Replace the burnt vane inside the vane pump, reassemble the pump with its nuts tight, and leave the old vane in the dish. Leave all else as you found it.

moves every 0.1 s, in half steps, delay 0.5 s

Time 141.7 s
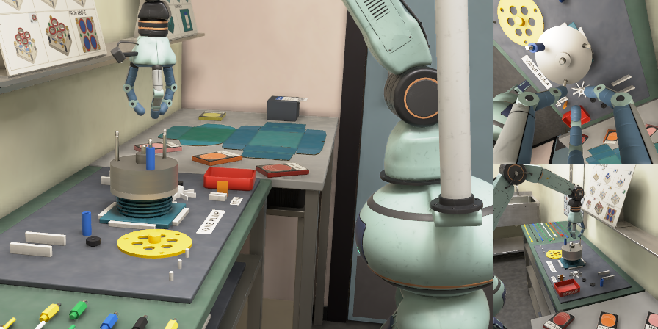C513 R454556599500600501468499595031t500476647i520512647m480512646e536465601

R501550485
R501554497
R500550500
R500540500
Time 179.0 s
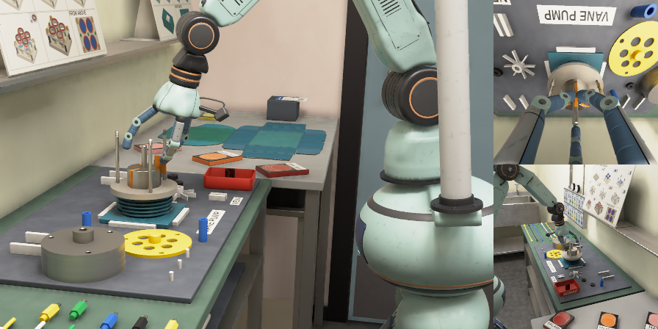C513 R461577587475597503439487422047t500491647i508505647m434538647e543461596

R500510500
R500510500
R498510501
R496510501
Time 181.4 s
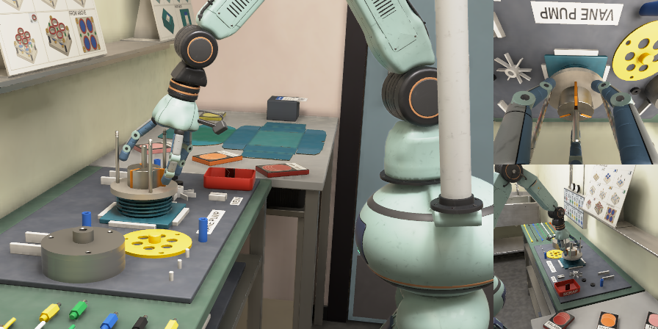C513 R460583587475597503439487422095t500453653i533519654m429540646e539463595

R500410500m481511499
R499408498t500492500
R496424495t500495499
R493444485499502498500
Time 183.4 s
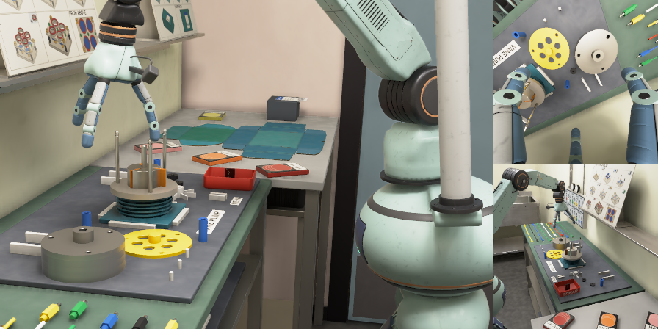C513 R442555537489599502405490470142t500418647i571541646m429541647e525478574

R493574484498526494500
R497572490499518496500
R499556496499510498500
R500536500
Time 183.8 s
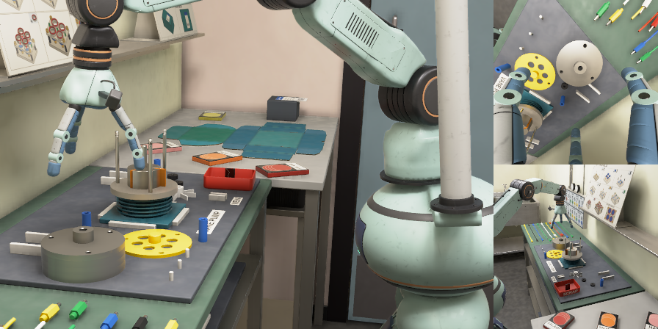C513 R436567524496600501400496500142t500418647i571541646m429541647e514496564

R500518500
hold
hold
hold
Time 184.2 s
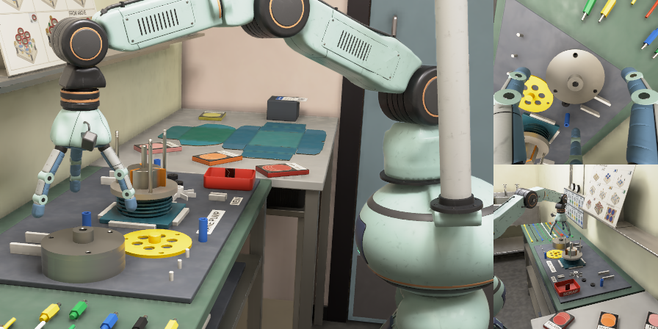C513 R435583520500600500402500518142t500418647i571541646m429541647e510505561

R498512501
R498526501
R500540500
R500544500
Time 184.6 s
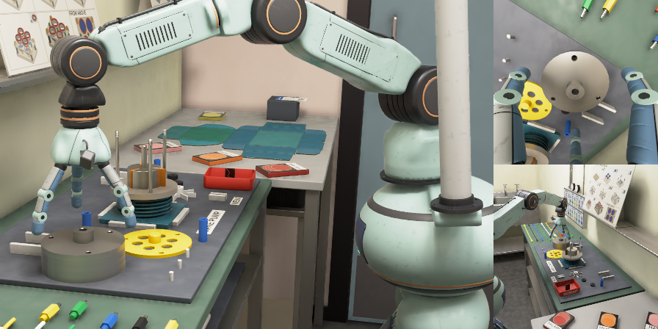C513 R435586520500600500402500519142t500418647i571541646m429541647e510506561

R501536502
R501526502
R500514500
hold
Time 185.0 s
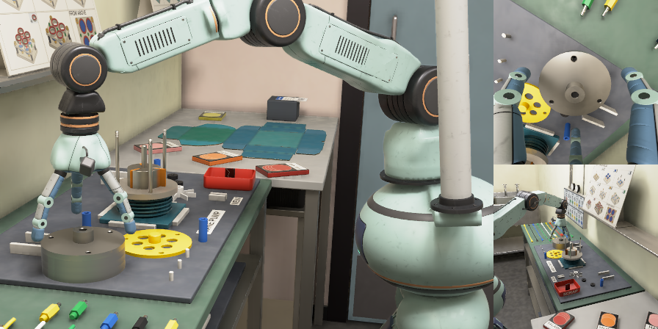C513 R435591520500600500402500519142t500418647i571541646m429541647e509508561

hold
hold
Rt500505500i495497500m504497500
hold
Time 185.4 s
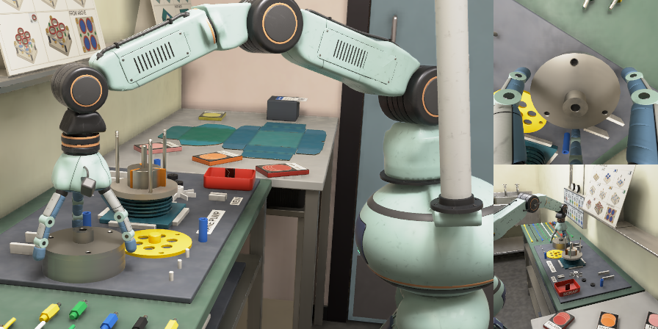C513 R435597520500600500402500519142t500418647i571541646m429541647e508510560

Rt500505500m504498500
Rt500504500i496498500m504498500
Ri496497500m504498500
Rt500499500i496497500m504498500
Rt500499500i499500500m500501500
Rt500514503i482490503m518490503
Rt500531503i462478501m538478501
Rt500542501i447470494m552470494
Ri448470493
R500498500m552471493
R500486500
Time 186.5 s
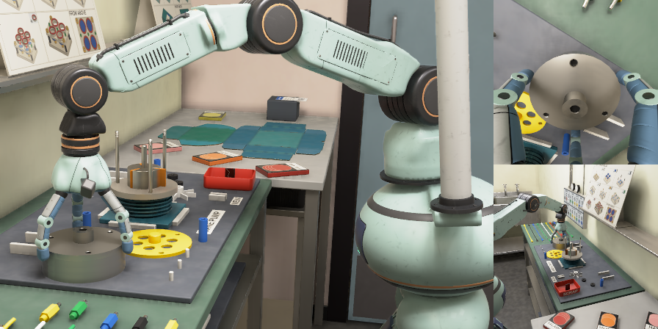C513 R435597520500600500402500519133t500423647i564537646m436537647e508510560

R500466500
R500432500
R500404500
R501382504
R502384508
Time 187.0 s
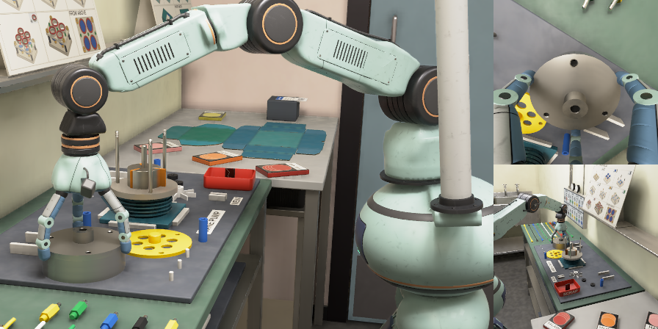C513 R435597520501600500402500519128t500427648i561536647m439536647e508510560

R504394513
R507410523
R509420535
R512428544
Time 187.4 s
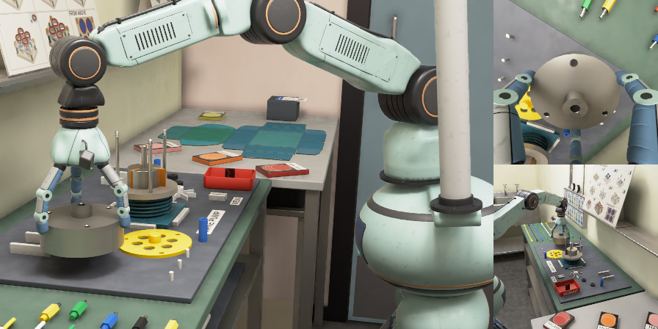C513 R435584520500600500402500519128t500427648i562536647m439536647e510506561

R514440554
R516448562
R520456575
R523464585
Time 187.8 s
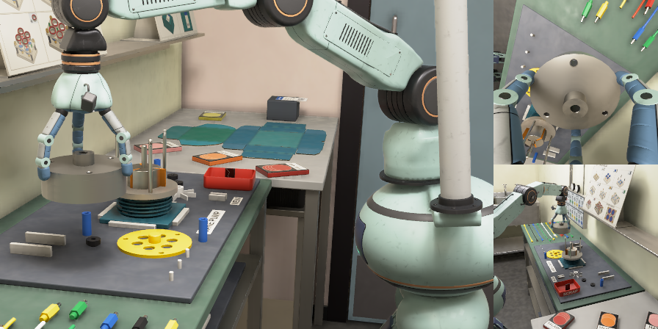C513 R436563524500600500402500519128t500427648i562536647m439536647e513498563

R523476596
R525484601500502500500
R526488605
R526488607
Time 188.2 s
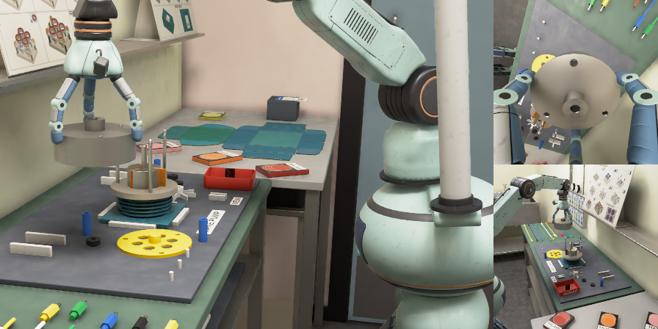C513 R439552538500600500402500519128t500427648i562536647m439536647e519484573

R526488607
R526490605
R523494589
R519502572
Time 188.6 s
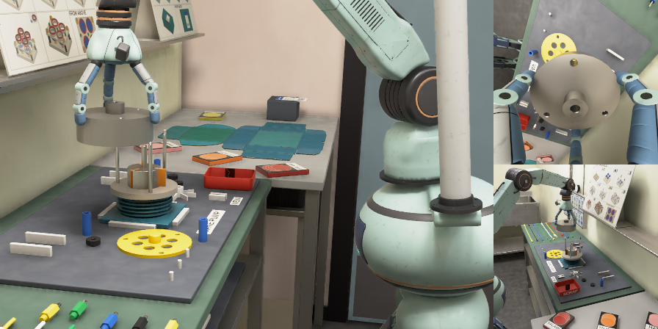C513 R444550557500600499402500519128t500427648i562536647m439536647e525475582

R512508542
R506510519
R504504505
hold
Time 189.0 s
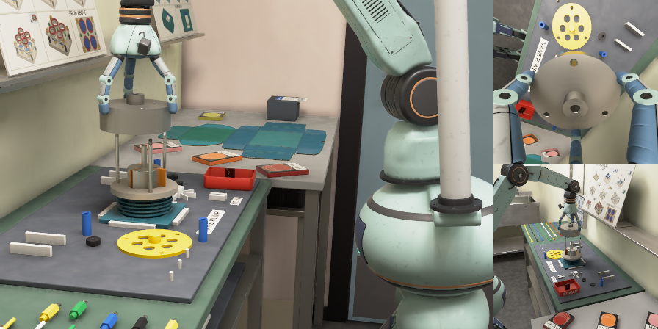C513 R449549580500600499402500519128t500427648i561536647m439536647e532468593

hold
hold
hold
hold
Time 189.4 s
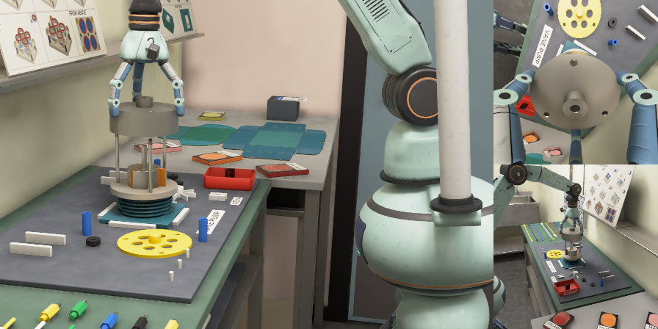C513 R451553589500600499402500519128t500427648i561536647m439536647e534466597

R502490499
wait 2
R502492499
R500496500
R500500500
R500500500
R503500501
R503500501
R502500499
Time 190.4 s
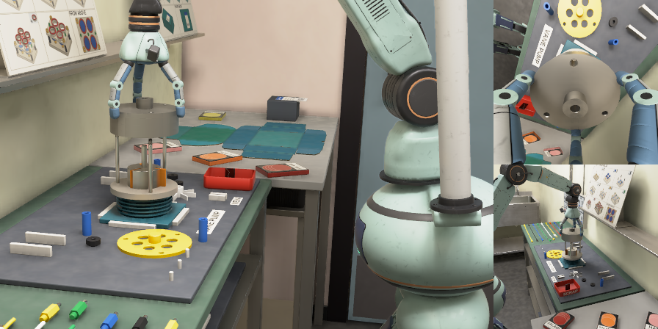C513 R451553588500600500402500520128t500427648i561536647m439536647e534466597

R502500499m552472493
R502498499
hold
hold
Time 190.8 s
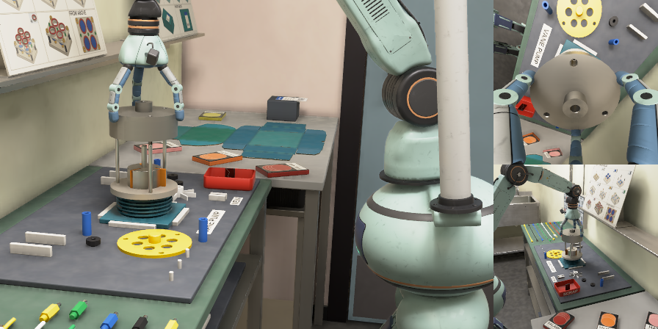C513 R451555588500600500402500519128t500427648i562536647m439536647e534467597

hold
R503506501
R503522501
R502540499
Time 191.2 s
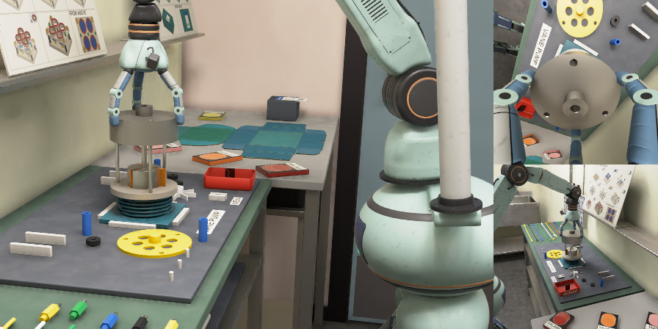C513 R451557588500600500402500519128t500427648i562536647m439536647e533467596

R502548499
R502552499
R502552499
R502548499
R503540501
